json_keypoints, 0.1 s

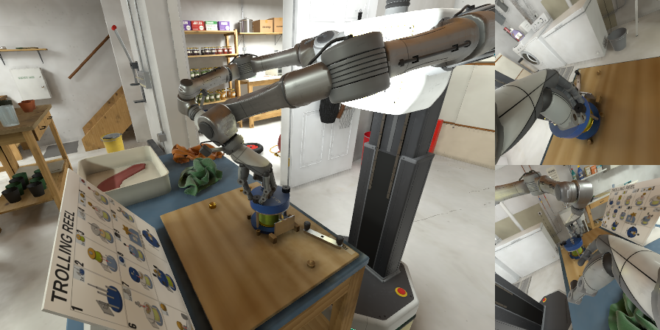R 537 -293 211, -71 41 -57, 50 87 0, 21, tips 15 24 122, 17 77 124, 7 47 80, -11 43 71. L 593 58 132, -1 -1 -100, 73 -69 0, 17, tips 16 -33 134, 26 -67 135, 7 -68 135, -11 -46 61. Base. Camera 852 558 498, -39 -82 -43, -89 45 -4
{"right": {"points": [622.4, -341.8, 280.2, 527.0, -310.6, 211.3, 547.6, -274.7, 211.4], "thumb": [15.4, 24.5, 122.0], "index": [16.9, 77.1, 123.8], "middle": [6.7, 47.1, 79.9], "ring": [-10.9, 43.3, 71.3]}, "left": {"points": [594.1, 59.0, 251.6, 606.8, 45.3, 131.6, 579.6, 71.0, 131.6], "thumb": [15.8, -33.5, 133.8], "index": [26.1, -66.7, 135.4], "middle": [7.0, -67.6, 135.1], "ring": [-10.7, -46.2, 60.5]}, "base": [0.0, 0.0, 0.000]}

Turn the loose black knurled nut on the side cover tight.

{"right": {"points": [622.3, -341.3, 280.5, 526.9, -310.2, 211.6, 547.5, -274.3, 211.7], "thumb": [15.9, 24.3, 122.1], "index": [17.0, 77.4, 123.8], "middle": [6.7, 47.1, 80.0], "ring": [-10.9, 43.9, 71.2]}, "left": {"points": [593.6, 58.0, 251.8, 603.3, 42.8, 131.7, 584.0, 74.1, 131.8], "thumb": [15.8, -32.5, 133.8], "index": [26.1, -67.7, 135.4], "middle": [7.0, -68.6, 135.1], "ring": [-10.7, -44.5, 60.9]}, "base": [0.0, -0.1, 0.000]}
